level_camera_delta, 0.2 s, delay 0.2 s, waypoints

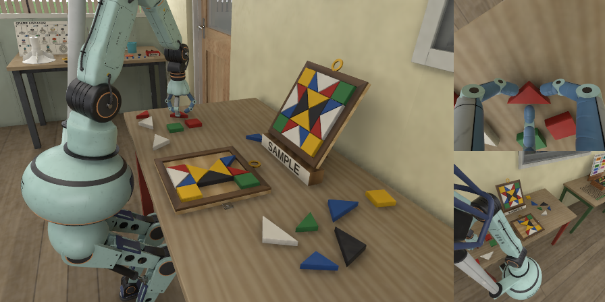R -186 491 1255, 0 100 1, 84 0 -54, 39, tips 0 -27 133, 24 14 133, -24 14 133. Base. Camera 1323, 1 47 88, 100 -2 0

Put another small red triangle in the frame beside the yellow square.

R499507499500500500498t500503500i498499500m502498500 B499500500
